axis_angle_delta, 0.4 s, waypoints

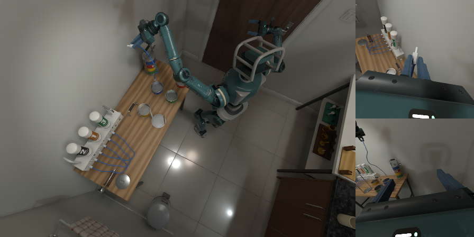R 344 -364 384, 76 65 -7, 65 -76 -1, 110. L 513 531 598, 20 82 -54, 97 -24 0, 14. Base. Camera -154 758 1375, 21 -21 -95, -59 -81 5

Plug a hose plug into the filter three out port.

right position: 0.0 0.0 0.0
left position: 0.0 0.0 0.0; gripper: 0.0
base: 0.0 0.0 0.0
